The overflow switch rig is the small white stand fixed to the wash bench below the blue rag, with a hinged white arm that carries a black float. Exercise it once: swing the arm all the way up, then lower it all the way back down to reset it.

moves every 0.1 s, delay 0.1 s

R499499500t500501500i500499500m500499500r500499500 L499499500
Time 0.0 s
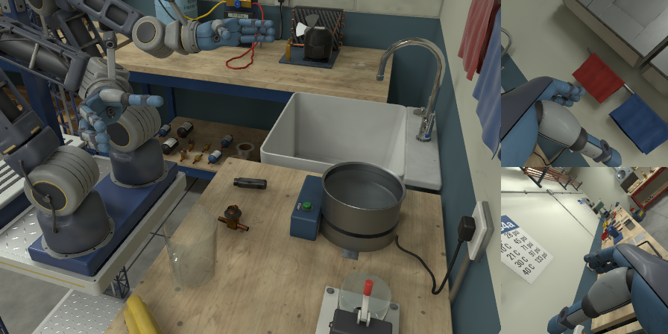C534 R459562376583488446446502416081t513490603i518589604m503590605r489590602e358547436 L498554448560487421421500439080t513510603i518411604m503411605r489410602e382547510

R505505501501500503500t500512501i500488501m500488500r500488500
R514513502504499507500t500511501i500486501
R523521503506498509500t500514500i500487500m500488500r500489500
R531527505506498511500t500512500i500489500m500488500r500489500
R535531506506498512500t500506500i500497500m500498500r500493500
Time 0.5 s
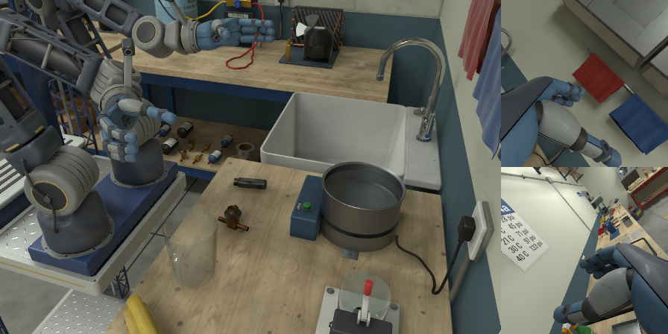C534 R469571377585503447447501415055t513506604i518572605m503574605r490575602e369543435 L498554448560487421421500439080t513510603i518411604m503411605r489410602e382547510

R535532506507498512500t501520498i500488499m500493499r500493500
R535532505507498512500t500505500i500497500m500498500
R535532506507497513500t501520497i500489499m500492499
R535532507507497513500t500494500i500503500m500498500
R535532506507498512500
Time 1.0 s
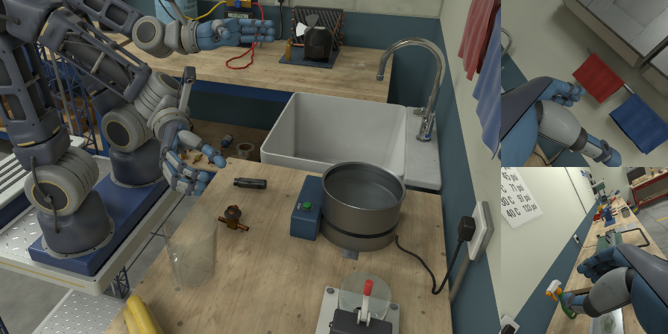C534 R489590381583530453451500413030t513522603i518562605m503567605r490568602e393538432 L498554448560487421421500439080t513510603i518411604m503411605r489410602e382547510

R535532506507498512500t499489501
R535531505507498512500
R535531505506498511500
R535532505506498511500
R535533504505498509500
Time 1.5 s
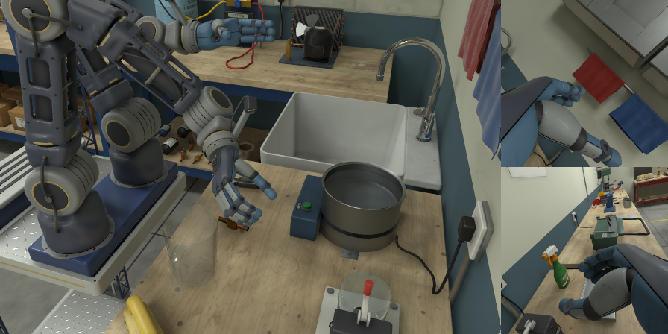C534 R508609384575553460453500411043t512512604i518567605m503568605r490568602e419539430 L498554448560487421421500439080t513510603i518411604m503411605r489410602e382547510

R535532503504498506500
R536532502502499503500
R536533501
R533531500500500500500
R529526499
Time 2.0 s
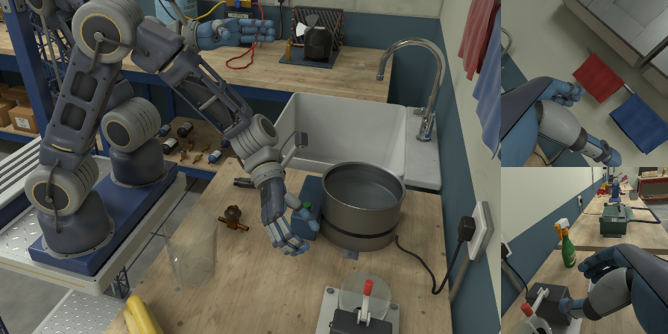C534 R530629385572559463454500411043t512512604i518567605m503568605r490568602e444549429 L499554448560487421421500439080t513510603i518411604m503411605r489410602e382547510

R522520498
R516514498
R509508498
hold
R499499500
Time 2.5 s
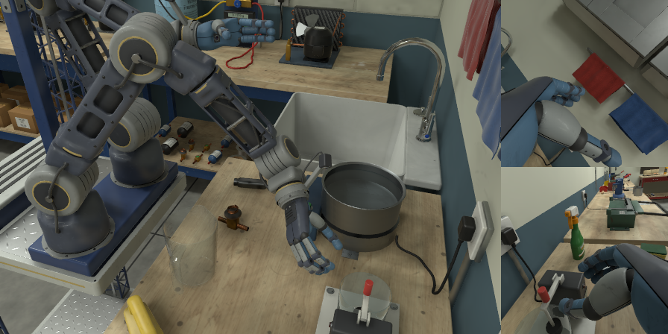C534 R536635384572559463455500411043t512512604i518567605m503568605r490568602e454555428 L499554448560487421421500439080t513510603i518411604m503411605r489410602e382547510

hold
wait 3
R498497501
hold
hold
R500501499t500502500i500499500m500499500r500499500
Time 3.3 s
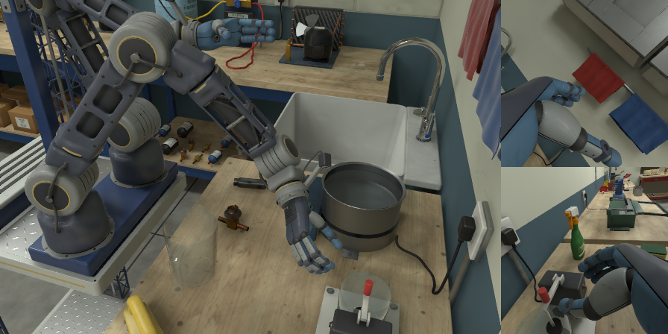C534 R536635385572559463455500411043t512512604i518567605m503568605r490568602e453555428 L499554448560487421421500439080t513510603i518411604m503411605r489410602e382547510

R510507495t500505500i500495500m500495500r500495500
R520515491t500505500
R524519489t500505500i500495500m500496500r500495500
R524517489t500504500i500496500m500496500r500495500
R520514490t500504500i500496500m500496500r500494500
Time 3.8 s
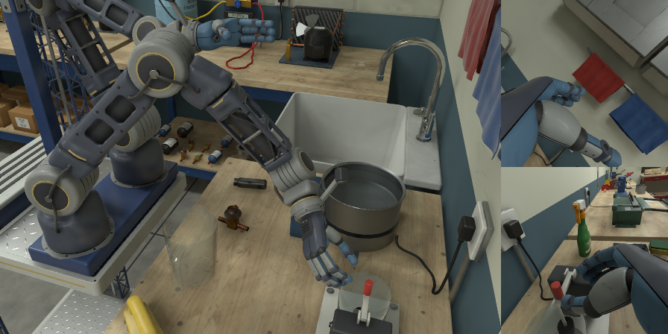C534 R547642380572559463454500411032t513517604i518561605m503562605r490562602e463564426 L499554448560487421421500439080t513510603i518411604m503411605r489410602e382547510

R515512492t500503500i500496500m500496500r500494500
R510508495t500504500i500496500m500496500r500494500
R506504497t500504500i500496500m500496500r500494500
R502502499t500504500i500496500m500496500r500494500
R500500500t500504500i500496500m500496500r500494500
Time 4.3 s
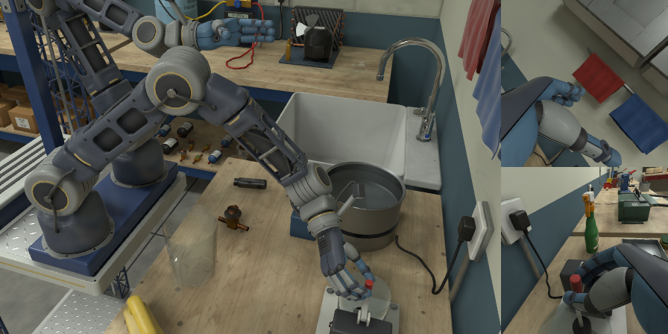C534 R552647377572559463455500411020t513523604i518555605m503556605r490553603e468569424 L498554448560487421421500439080t513510603i518411604m503411605r489410602e382547510

Rt500504500i500496500m500496500r500494500
Rt500504500i500496500m500496500r500494500
Rt500504500i500496500m500496500r500494500
Rt500504500i500496500m500496500r500495499
Rt500505500i500501500m500501500
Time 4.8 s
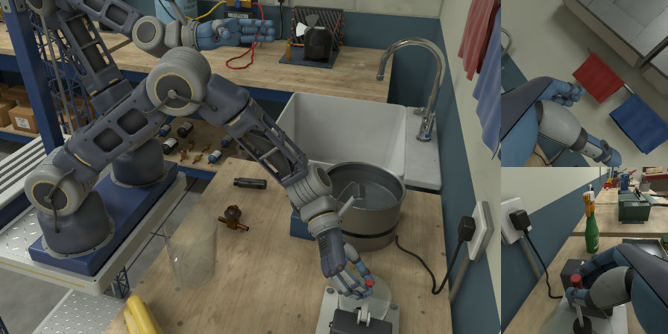C534 R552647377572559463455500411011t513527605i518550606m503551605r489544602e468569424 L498554448560487421421500439080t513510603i518411604m503411605r489410602e382547510

Rt500507498i500496499m500499499r500502500
Rt501514495i499492497m500496498
Rt502520491i499487495m500493497
R499497499503500499500t502518492
R498495498507500498500t502519492i500487495m501492497r500499500
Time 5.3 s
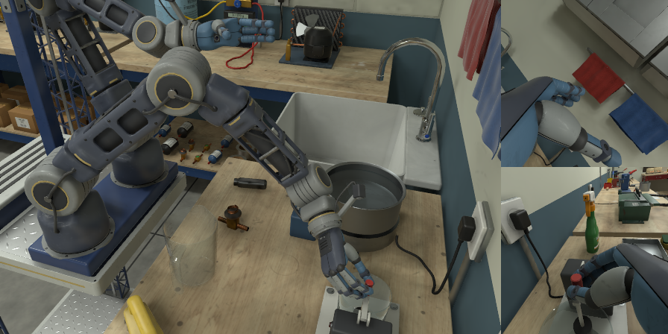C534 R552647377572559464455502411008t513530604i517550605m503551605r489546602e468568424 L499554448560487421421500439080t513510603i518411604m503411605r489410602e382547510

R497493496511500496500
R497492495515500495500
R497491493517500494500m500494498
R497491493518500494500
R496491492518500494500
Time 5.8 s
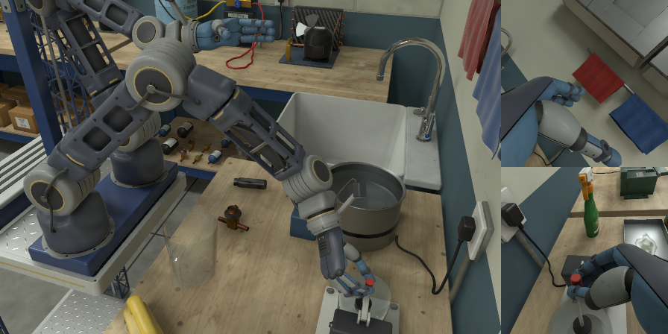C534 R551643375578560481456530416007t513530604i519550605m504550605r489544602e460562416 L498554448560487421421500439080t513510603i518411604m503411605r489410602e382547510

R496492492517500494500
R496494492517500494500
R496494491518500494500
R496494491518500494500
R496496491517499494500
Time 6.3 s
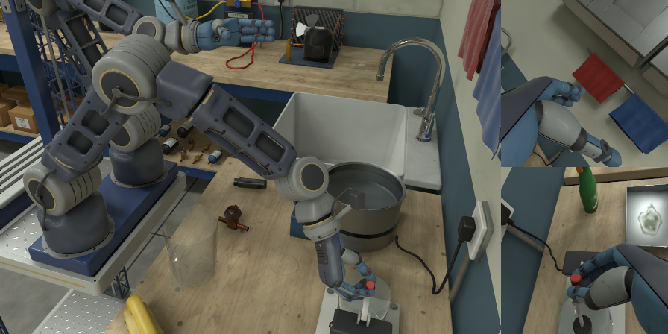C534 R550640371584554500461561431007t513530604i519550605m503550605r490544602e452559404 L498554448560487421421500439080t513510603i518411604m503411605r489410602e382547510

R496497490517499494500
R496497490518500494500
R495498490518500494500
R496499490518500494500
R496500490518500494500e479520455
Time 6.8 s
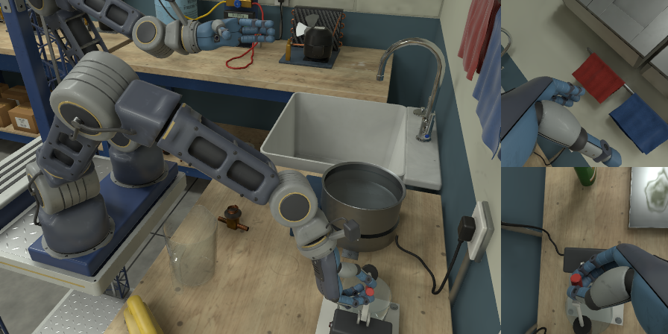C534 R549638367589542517469584455007t512530604i519549605m503550605r490544602e442563385 L499554448560487421421500439080t513510603i518411604m503411605r489410602e382547510

R496501490518500494500e477527451
R496501490517500494500t504519492m500493497e477532452
R496502490517500494500e479535457
R496503490518499494500e481539461
R496503491518499494500e482541465
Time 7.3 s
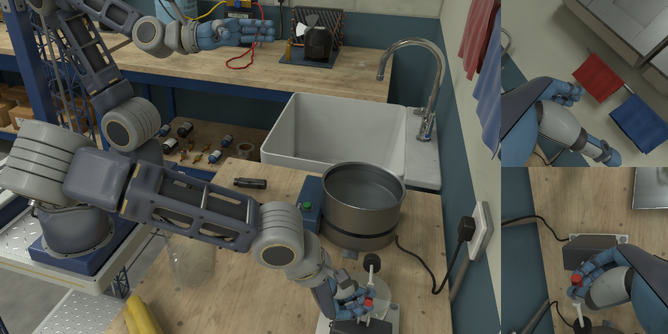C534 R547638362593524528479597485007t513530604i519549605m503550605r490544602e431579362 L498554448560487421421500439080t513510603i518411604m503411605r489410602e382547510

R496504491518500494500e483545467 L499499501
R496504492518500494500e485548471
R496505492518500494500e487550475
R497506493518500494500e489549480
R497506493517500494500e491546485
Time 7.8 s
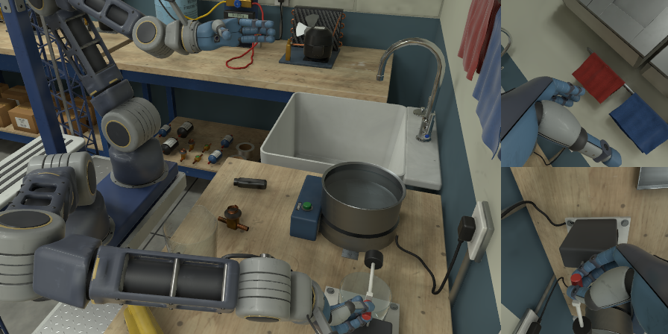C534 R546640357594504533489598519007t513530604i519549605m503550605r490544602e423604347 L499554448560487421421500439080t513510603i518411604m503411605r489410602e382547510

R497506494517500494500e492545489
R497506495515500495500e495542492
R498505496512500496500e498536495
R498503498508500497500e497523498
Le499503500
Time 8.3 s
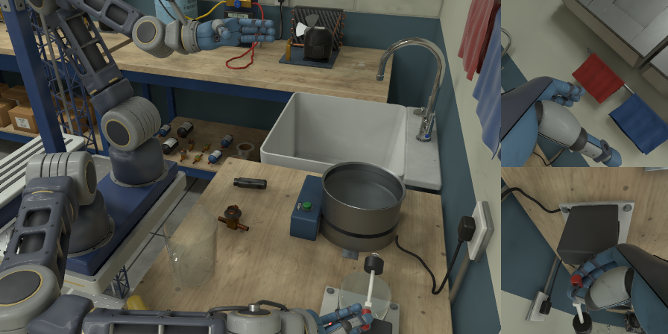C534 R545642355594487532498590543008t512529604i518548605m503549605r490544602e421623343 L499554448560487421421500439080t513510603i518411604m503411605r489410602e382547510

hold
hold
hold
R499499500495500502500
R500497502490500504500
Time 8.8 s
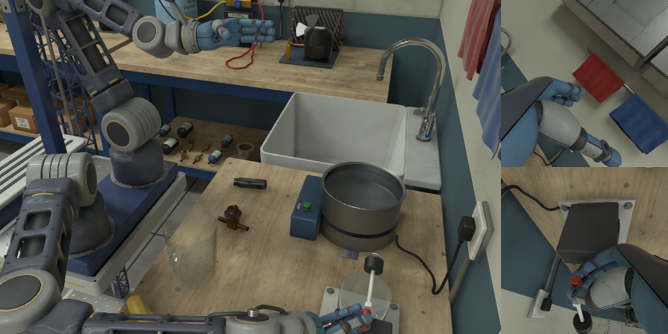C534 R545642355594490533496592539007t512529604i518548605m503549605r490544602e421622343 L499554448560487421421500439080t513510603i518411604m503411605r489410602e382547510

R500494505485501505500
R501492507482500506500
R502492509482500506500
R502492510482500506500i498487495m501495498
R502493510482500506500
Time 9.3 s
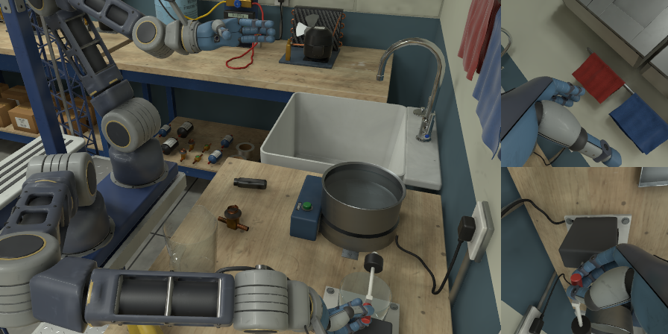C534 R546640358594508532487599511007t514530604i518549605m503549605r490544602e424603348 L499554448560487421421500439080t513510603i518411604m503411605r489410602e382547510

R503494510482500506500
R503495510482500506500
R503495510482500507500
R503496511482500507500
R503497511482500506500
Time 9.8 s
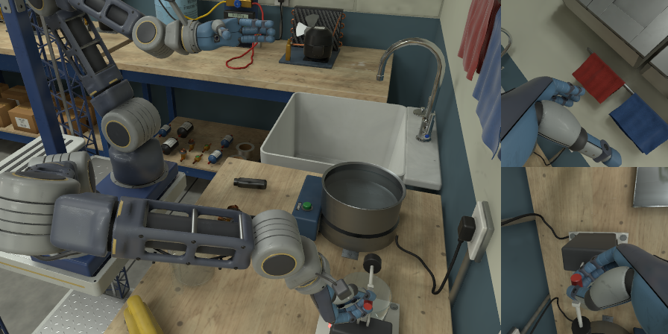C534 R548638363592531525475593474007t513530604i517549605m504549605r490544602e431583359 L499554448560487421421500439080t513510603i518411604m503411605r489410602e382547510

R503498511482500506500
R503499511482500506500
R503500511482501506500
R503500511483501506500
R503501511483500506500
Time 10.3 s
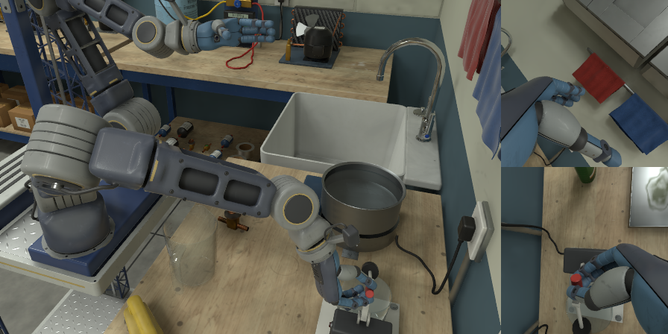C534 R549639368588546513467578448007t513530604i517549605m504549605r490544602e440570374 L499554448560487421421500439080t513510603i518411604m503411605r489410602e382547510

R502502510482500506500
R502502510482500506500e519494521
R503503510482500506500
R502504510482500506500
R502504509482501506500
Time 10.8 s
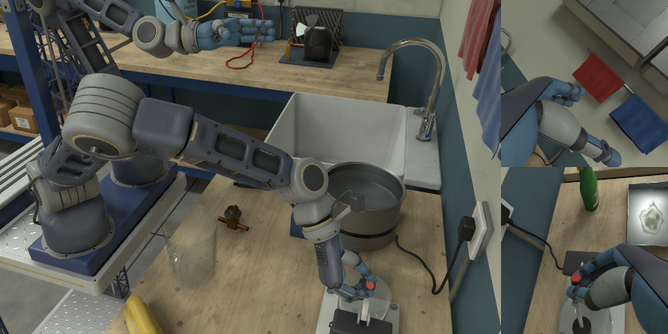C534 R551641372582557495460552425007t513530604i517549605m504549605r490544602e450567386 L499554448560487421421500439080t513510603i518411604m503411605r489410602e382547510

R502505508483501506500
R502505508483500505500
R502506508482500505500
R502507508482500506500
R501507507483500506500
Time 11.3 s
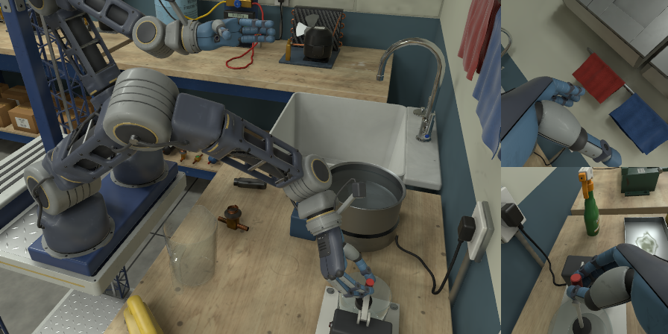C534 R552644376576560475456519412007t513530604i517549605m504550605r490544602e460570397 L499554448560487421421500439080t513510603i518411604m503411605r489410602e382547510

R501507506484500505500
R501506505486500504500
R500504504489500503500
R500502502494500502500
hold
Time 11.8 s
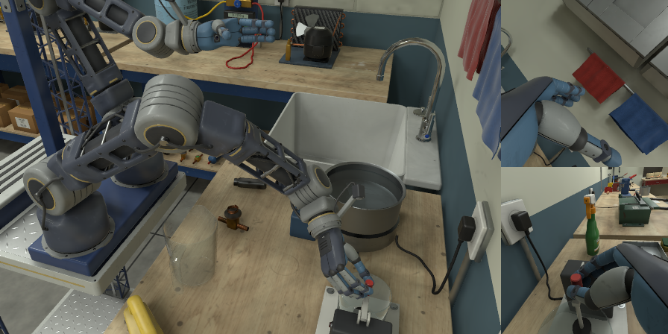C534 R552647377572558461455495411007t514530604i517550605m504550605r490544602e467575402 L499554448560487421421500439080t513510603i518411604m503411605r489410602e382547510

Rt502519493
hold
Rt501514495i500489496m500496498
R499500501t500505499i500496499m500498500
R498499501t500499500i500501500m500501500r500501500
Rt500497500i499503500m500503500r500504500
R498498501t500495500i499505500m500505500r500506500
R497497502t500482500i500517499m500515500r500518500
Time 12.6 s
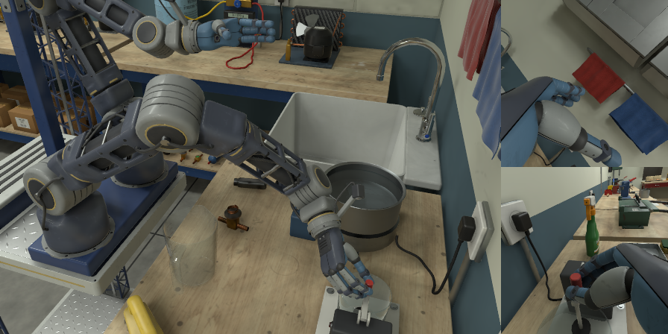C534 R552647378572558461455496411012t513528604i517553606m503552605r490547602e467574403 L499554448560487421421500439080t513510603i518411604m503411605r489410602e382547510

R497496502t499473500i500526499m500523500r500530500
R494494503t500468499i501531498m500529501r500533501
R489490505t500476498m500524500e492492499
R482483509t500486498i501511499m500515499r500513499
R475476513r500508498
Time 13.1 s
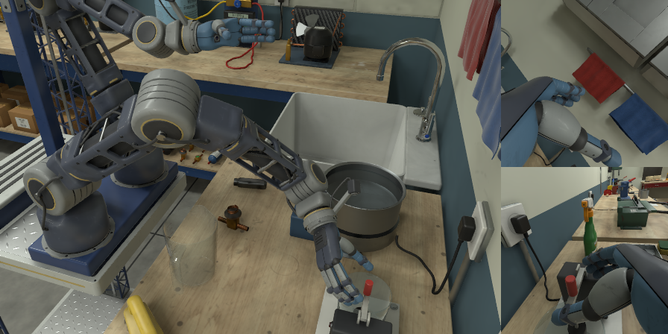C534 R547643380572558461455496411081t513491603i518589604m503587606r489585603e463570403 L499554448560487421421500439080t513510603i518411604m503411605r489410602e382547510

R469468517
R467464519m500501500
R468463519
R471465516
R478471512
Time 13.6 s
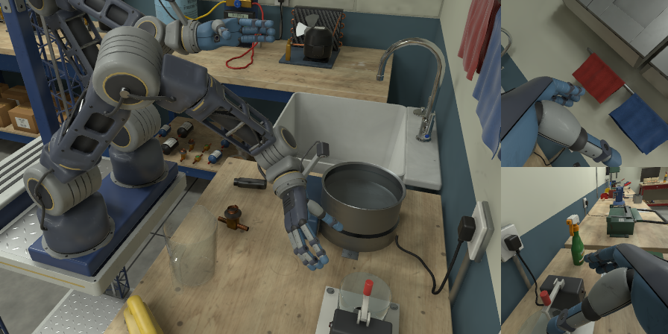C534 R532626389572558462455496411081t513489603i518589604m503590605r489590602e446553411 L499554448560487421421500439080t513510603i518411604m503411605r489410602e382547510

R485480508
R492489504
hold
hold
hold
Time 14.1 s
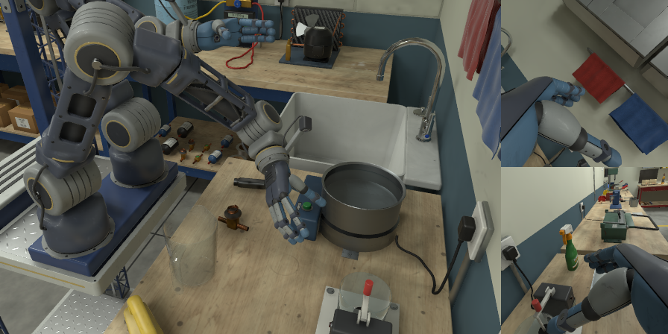C534 R527619391572558461455496411081t513489603i518589604m503590605r489590602e441549413 L499554448560487421421500439080t513510603i518411604m503411605r489410602e382547510

hold
hold
hold
hold
hold
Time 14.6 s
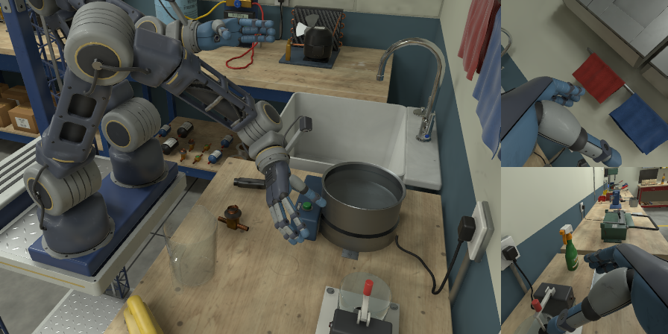C534 R527619391572558461455496411081t513489603i518589604m503590605r489590602e441549413 L499554448560487421421500439080t513510603i518411604m503411605r489410602e382547510

hold
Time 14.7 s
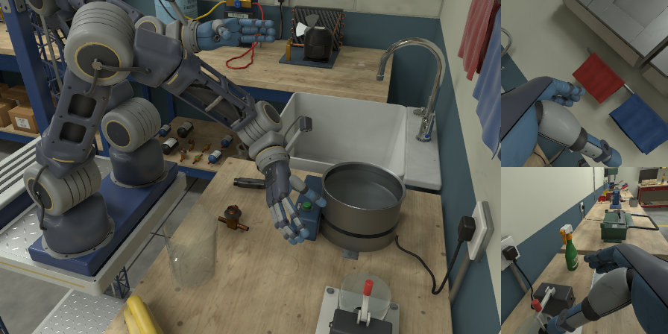C534 R527619391572558461455496411081t513489603i518589604m503590605r489590602e441549413 L499554448560487421421500439080t513510603i518411604m503411605r489410602e382547510

hold
hold
hold
hold
hold
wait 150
done
